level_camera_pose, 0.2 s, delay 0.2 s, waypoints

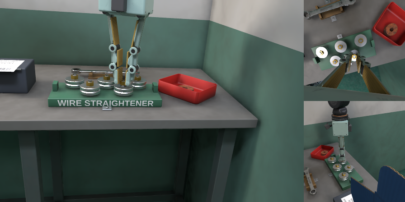R -60 227 738, 0 100 0, 96 0 -27, 18. Camera 307, 3 37 93, 100 -7 0
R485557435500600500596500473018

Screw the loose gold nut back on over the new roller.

R485557435500600500579500439014
